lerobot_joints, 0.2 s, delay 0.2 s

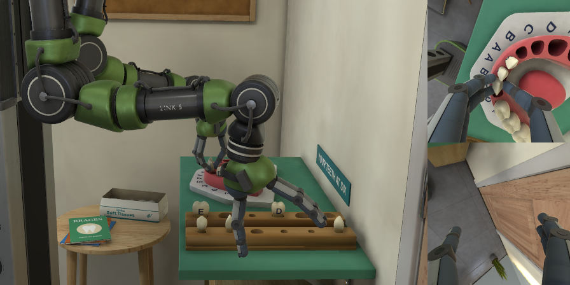R joints 6 -4 101 0 -107 0, 488 -264 169, 50 -5 -87, 86 -9 50, 126, tips 0 -75 146, 12 74 147, -12 74 147. L joints 46 -23 99 16 -38 156, 292 415 68, 0 1 -100, 86 51 1, 9, tips 0 14 145, 12 -13 146, -12 -12 146. Torso joints 845. Base. Camera 473 -1195 581, -10 96 -27, 99 11 2
{"right_j1.pos": 6.0, "right_j2.pos": -3.5, "right_j3.pos": 101.1, "right_j4.pos": -0.1, "right_j5.pos": -107.5, "right_j6.pos": -0.4, "right_grip.pos": 100, "right_thumb_x.pos": 0.0, "right_thumb_y.pos": -74.9, "right_thumb_z.pos": 145.6, "right_index_x.pos": 11.5, "right_index_y.pos": 73.7, "right_index_z.pos": 146.7, "right_middle_x.pos": -11.5, "right_middle_y.pos": 73.7, "right_middle_z.pos": 146.7, "left_j1.pos": 46.3, "left_j2.pos": -22.5, "left_j3.pos": 99.2, "left_j4.pos": 15.7, "left_j5.pos": -38.2, "left_j6.pos": 155.5, "left_grip.pos": 7, "left_thumb_x.pos": 0.0, "left_thumb_y.pos": 13.9, "left_thumb_z.pos": 145.0, "left_index_x.pos": 11.5, "left_index_y.pos": -12.9, "left_index_z.pos": 146.3, "left_middle_x.pos": -11.5, "left_middle_y.pos": -12.3, "left_middle_z.pos": 146.5, "t1.pos": 845.0, "forward.pos": 0.0, "left.pos": 0.0, "turn_left.pos": 0.0}

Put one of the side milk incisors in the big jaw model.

{"right_j1.pos": 6.0, "right_j2.pos": -3.5, "right_j3.pos": 101.1, "right_j4.pos": -0.1, "right_j5.pos": -107.5, "right_j6.pos": -0.4, "right_grip.pos": 100, "right_thumb_x.pos": 0.0, "right_thumb_y.pos": -74.8, "right_thumb_z.pos": 145.6, "right_index_x.pos": 11.5, "right_index_y.pos": 73.6, "right_index_z.pos": 146.8, "right_middle_x.pos": -11.5, "right_middle_y.pos": 73.6, "right_middle_z.pos": 146.8, "left_j1.pos": 46.4, "left_j2.pos": -22.8, "left_j3.pos": 100.2, "left_j4.pos": 15.5, "left_j5.pos": -38.9, "left_j6.pos": 155.8, "left_grip.pos": 13, "left_thumb_x.pos": 0.0, "left_thumb_y.pos": 18.4, "left_thumb_z.pos": 145.1, "left_index_x.pos": 11.5, "left_index_y.pos": -16.8, "left_index_z.pos": 146.5, "left_middle_x.pos": -11.5, "left_middle_y.pos": -16.6, "left_middle_z.pos": 146.6, "t1.pos": 845.0, "forward.pos": 0.1, "left.pos": -0.1, "turn_left.pos": 0.0}
